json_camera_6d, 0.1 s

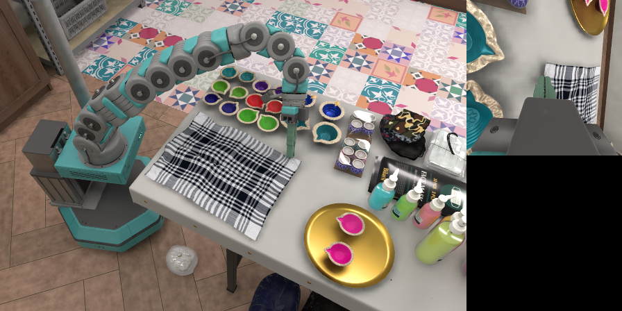R 165 -8 1042, -1 95 30, -50 25 -83, 1. Camera 856, 0 -59 -80
{"arm": {"position": [0.165, -0.008, 1.042], "rotation": [0.869, 0.157, -0.470, -0.495, 0.253, -0.831], "gripper": 0.001}}

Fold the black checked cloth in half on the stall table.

{"arm": {"position": [0.165, -0.008, 1.043], "rotation": [0.867, 0.155, -0.473, -0.498, 0.252, -0.830], "gripper": 0.000}}
